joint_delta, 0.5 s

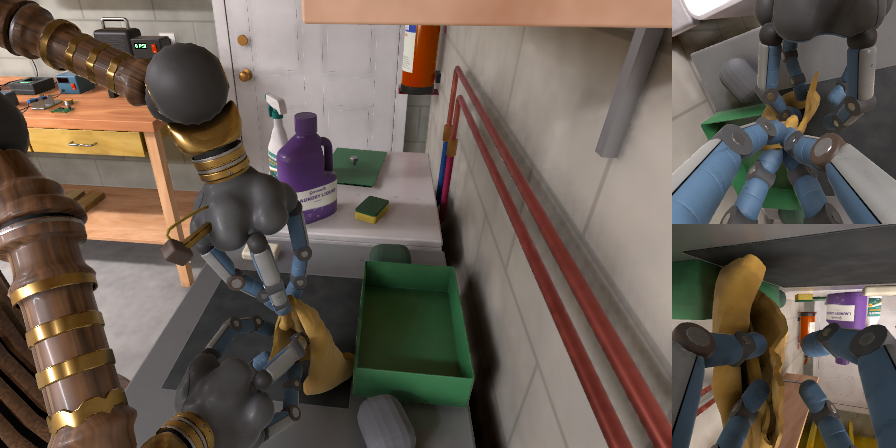R joints -19 80 131 64 135 104 -5, 813 -53 115, 18 95 -26, -66 31 69, 52, tips 0 -36 179, 35 0 179, 0 36 178, -35 0 179. L joints 8 65 -62 78 44 -99 90, 826 -57 231, 29 -1 -96, -78 -57 -24, 0, tips 0 7 180, 13 3 181, -1 -12 181, -10 -2 182. Torso joints 433. Base. Camera 1006 -459 610, -21 82 -52, 97 25 0

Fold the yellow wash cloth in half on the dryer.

R496502502501501495501501i500500500m500500500r499500500 L500500500501500500501500t500469478i456497466m501543466r545502464 B500500500
